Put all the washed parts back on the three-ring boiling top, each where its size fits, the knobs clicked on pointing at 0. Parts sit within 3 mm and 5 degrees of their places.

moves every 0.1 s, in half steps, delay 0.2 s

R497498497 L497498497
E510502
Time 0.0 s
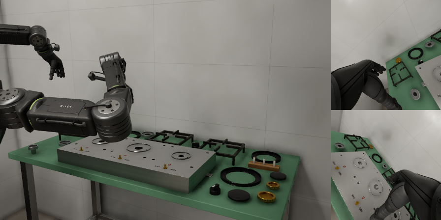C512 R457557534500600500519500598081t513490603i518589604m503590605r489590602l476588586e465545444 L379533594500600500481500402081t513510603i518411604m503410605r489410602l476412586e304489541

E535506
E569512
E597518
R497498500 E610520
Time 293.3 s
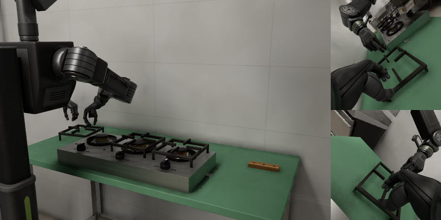C512 R403600639500600499407500536027t513520604i520558605m505559606r492534556l482533550e457546567 L369600664501600500407501536026t513480605i519442606m505441605r491466555l482467550e306534619

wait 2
R502500496 L502498496
R504500495e501494502 L504498495
hold
R504498495
R502498496
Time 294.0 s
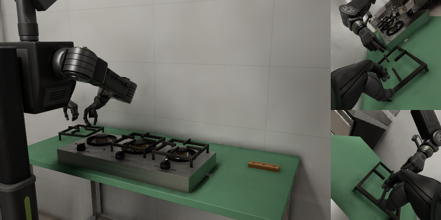C512 R403600639500600500407500536027t513520604i520558605m505559606r492534556l482533550e457546567 L369600664501600500407500536026t513480605i519442606m505441605r491466555l482467550e306534619

hold
hold
R500510496500498500500 L502508496
R501522495 L504520495
R501534495e487508501 L504532495
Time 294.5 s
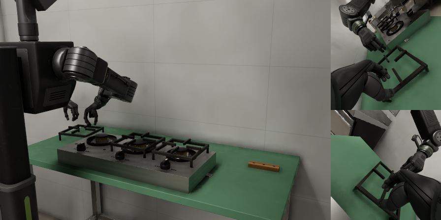C512 R404600639500600500407500536027t513520604i520558605m505559606r492534556l482533550e458545567 L369600664501600500407500536026t513480605i519442606m505441605r491466555l482467550e306534619

R502538496e486504503 L502538496
R501540497e483506503 L500540496
R501540497t500503500i500498500m500496500e479510503 L500540496t500497500i501505499m500502500
R500538496t500505500i500495500m500494500 L500538496t500494500i501507499m500504500
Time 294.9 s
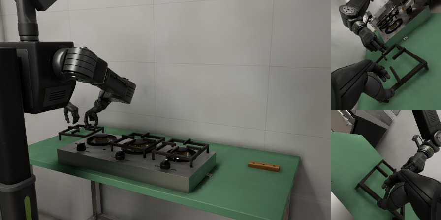C512 R404606639500600499406500535027t513520604i520558605m505559606r492534556l482533550e456546567 L369605664501600500407501536026t513480605i519442606m505441605r491466555l482467550e307536619

R500534496 L501532497m500504500
R500522496t500504500i500495500m500494499 L501522497t500495500i500505500m500504500
Rt500504500i500495500m500494499 Lt500495500i500504500m500504500
R501502497t500504500i500495500m500494500 Lt500495500i500504500m500504500
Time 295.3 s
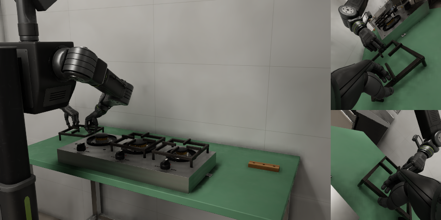C512 R404611639500600499406500535018t513524604i520555605m505554606r492534556l482533550e454548567 L369611664501600500407501536017t513476605i520448605m505445605r491466555l482467550e309539619

Rt500504500i500495500m500495500 Lt500495500i500505500m500505500
Rt500504500i500495500m500501500 Lt500498500i499500500m500505500
Rt500504500i500495500 Lt500500499m500505500
Rt500507498i499496499m500495498r500500499 Lt500497499i499503499m500501500
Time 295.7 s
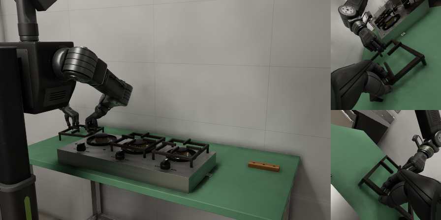C512 R404613639500600500406500535008t513528605i520549606m505548606r492534556l482533550e453549567 L369612664501600500407501536008t513471605i521451606m505450605r491466555l482467550e310540619

Rt501515494i498492496m499490496r500500497l500500498 Lt501488496i499508498m500503498r500500499l500500499
Rt502521490i497489494m499487494 Lt502480493i498511497m499507496r500500497l500500498
Rm499489495 Lt503476490i497513495m499510494
Rt502521491i498488495m499488495r500500498l501500498 Ll501500498
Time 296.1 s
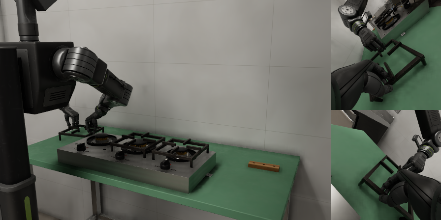C512 R404613639500600500406500535006t513530604i520548606m505548605r492534554l482533549e453549567 L369613664501600500407500536006t513470604i520452606m505451605r491466555l482467549e310540619

Rr500500498 Lt502478491r500500498l501500498
R501496497i499489496r500500498l501500498 L501496497r500500498
R501484497 L501482497r500500498l500500498
R501466495r500500498l500500498 L501466497
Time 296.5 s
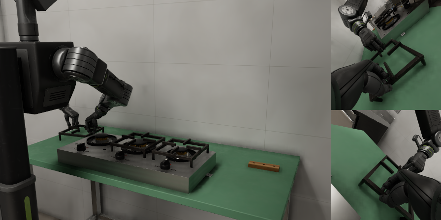C512 R404613639500600500406500535005t512530604i519547605m503547605r492534552l483533547e453549567 L369613664501600500407501536005t512469604i519452606m505452605r491466552l482467547e310540619

R502442492 L503442494r500500498l500500498e484468504
R506422483502502499500 L507420489500502500500
R513404470502504499500r500501498l500501498 L517402477500504500500
R522398458 L525396463r500499498l500499499
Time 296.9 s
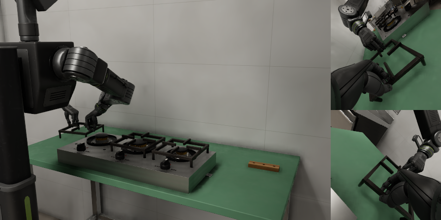C512 R404608639500600500406500535005t512530604i520547605m503547606r492534550l482533545e455547567 L370608664500600500407500536005t512469604i519452606m505451605r492466550l482467545e308538619

R531402441500506500500e587454471 L535402448500504500500
R539414427 L543412434500506500500
R547428413498506501500i497489495m501488494r500501499l500501499 L551428420
R554442405 L556442413500506500500
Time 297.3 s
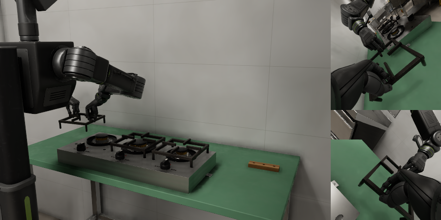C512 R407593633501600501407500538005t512530604i520547605m503547606r492535548l482534543e467541564 L374593658500600500407500538005t512469604i519452606m505451605r492465548l482466544e304531618

R557458398498506501500 L561456405
R559468397 L564466402500506500500e508490507
R560478395498506501500 L564478399e514496508
R561484394 L564484399499506498500e523498512
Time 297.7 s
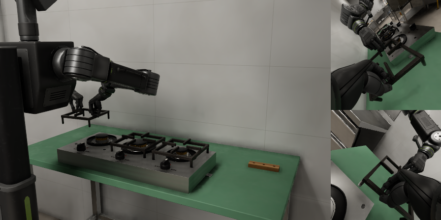C512 R416585619500600501408500540005t512530604i519547605m504547606r492535547l482535542e482537555 L383584646500600501408500540005t512468604i519451606m505451605r492465548l482466544e301528618

R561488394498504501500 L566488398497506499500e529504514
R561492394498504501500 L566490398e538502518
R560496392498506501500 L566494398500506500500
R560500392e549482387 L566498398
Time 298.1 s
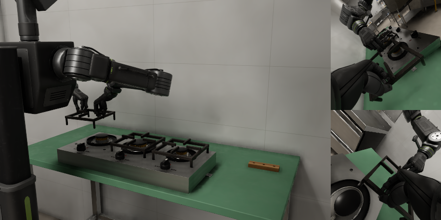C512 R425582603500600501409500542005t512530604i519547605m504547606r492535547l482535542e495535541 L393582630500600500410500543005t512469604i519451606m505451605r492465548l482466544e303527619

R560510395499504498500 L565510401500506500500
R557522398499504498500 L563520404499506498500
R547538413 L554536416
R538550430498504501500 L543548434499504498500
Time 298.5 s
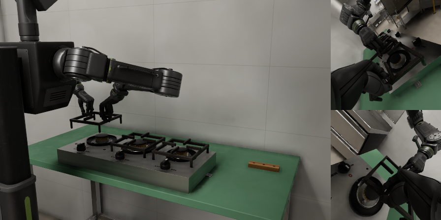C512 R435583587500600501411500545005t512530604i519547605m504547606r492535547l482535542e503533523 L404583615499600500411499545005t512468604i519451606m505451605r492465548l482466544e310528622

R524550454498504501500 L526550457t502480491r500499499l500499499
R512544472 L516546475
R504528486499502498500 L506530487
hold
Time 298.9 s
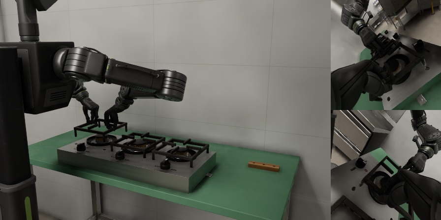C512 R442591576499600501412499547005t512530604i519547605m504547606r492535547l482535542e506533509 L411590606500600500412500547005t512468604i519451606m505451605r492465547l482465543e318533624

hold
hold
hold
Ri499489496m501488493r499501500
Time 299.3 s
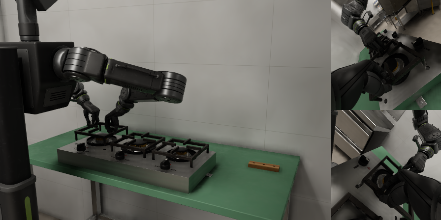C512 R442594575500600500412500547005t512530604i519547605m504547606r492535547l482535542e505534507 L412593605500600500412500547005t512469604i519451606m505451605r492465547l481465543e320535624

L497496499500502500500
R497498499
R496498500
Ri497489495m497489494
hold
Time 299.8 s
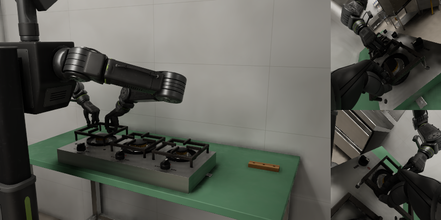C512 R442594576500600500412500547005t513530604i520547605m507547605r491536547l482535542e505534508 L411593605500600499412500548005t512468604i519451606m505451605r492465547l481465543e320535624

hold
hold
R496502498 L497504495502498499500
R495510499500498500500 L494512494
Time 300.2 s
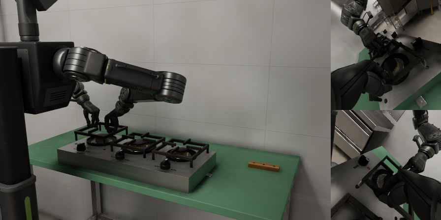C512 R442594576500600500412500547005t513529604i519547605m506547605r491536547l482535542e505534508 L411593605500600499412500548005t512469604i519452606m505451605r492465547l481465543e320535624

R495518499 L494518494500498500500
R497522499 L495522496
R497522499 L496522498
R499522498 L498522497
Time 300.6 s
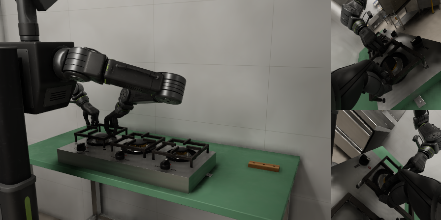C512 R441596576500600500412500547005t513529604i519547605m506546605r491536547l482535542e505535508 L411596605500600500412500547005t512469604i519452606m505452605r492465547l481465543e319536623

L498514497
R498506497
hold
L499498498
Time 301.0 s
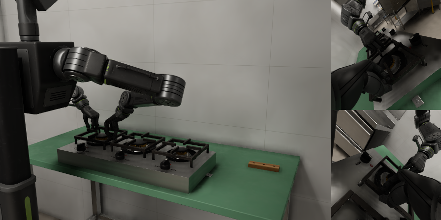C512 R441600576500600500411500547005t513529604i519547605m506546605r491536547l482535542e505537509 L411599604500600499412500547005t512469604i519452606m505452605r492465547l481465543e320538623

hold
hold
Lt501479491i499512495m500509496r500499500
hold
hold
L496498498
hold
Ri499490496m499488493
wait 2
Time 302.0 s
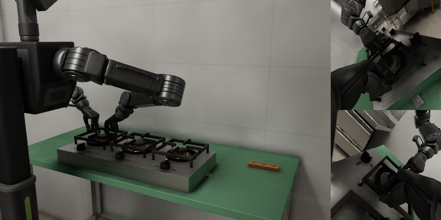C512 R441600576500600500411500547005t513529604i519547605m506547605r491536547l482535542e505537508 L411600605500600500412500547005t512469604i521452606m505452605r492464547l481465543e320538623

R499500498t500511496i498495498m498494497 L497498499t500489496i499506498m499505498
R499498498t499500500i499500500m499500500 Lt500501500i500501500m500501500
Rt499499500i499501500m499501500 Li500499500m500499500
Rt499499500i500502500m499502500 Lt500502500i500499500m500499500
Rt500498500i500502500m499502500 Lt500502500i500498500m500498500
